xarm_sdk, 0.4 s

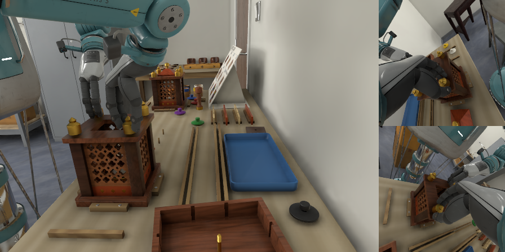R 430 -52 1001, 0 1 -100, -76 65 1, 27, tips 15 26 125, 24 67 125, 6 68 126. L 314 61 999, -1 1 -100, -32 95 1, 27, tips 15 -26 124, 24 -68 126, 6 -68 125. Base. Camera 590 -494 1153, -9 94 -34, 100 8 -5
right.set_servo_cartesian([429.8, -51.6, 1001.4, 179.6, 0.2, -130.3])
right.set_gripper_position(235)
right.move_thumb(14.6, 26.4, 124.5)
right.move_index(23.6, 67.4, 125.0)
right.move_middle(6.4, 68.4, 125.6)
left.set_servo_cartesian([314.0, 61.3, 998.5, 179.2, -0.4, -161.2])
left.set_gripper_position(235)
left.move_thumb(15.3, -26.4, 124.0)
left.move_index(24.0, -68.1, 125.5)
left.move_middle(6.5, -67.9, 125.0)
base.move(0.0, 0.0, 0.0)

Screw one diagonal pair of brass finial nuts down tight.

right.set_servo_cartesian([429.7, -52.1, 1001.3, 179.7, 0.3, -86.1])
right.set_gripper_position(236)
right.move_thumb(14.6, 26.8, 124.6)
right.move_index(23.6, 67.3, 125.0)
right.move_middle(6.3, 67.7, 125.6)
left.set_servo_cartesian([316.9, 61.2, 999.3, 179.7, 0.3, -116.1])
left.set_gripper_position(244)
left.move_thumb(15.4, -25.4, 124.0)
left.move_middle(6.6, -67.9, 125.0)
base.move(-0.1, 0.2, 0.0)
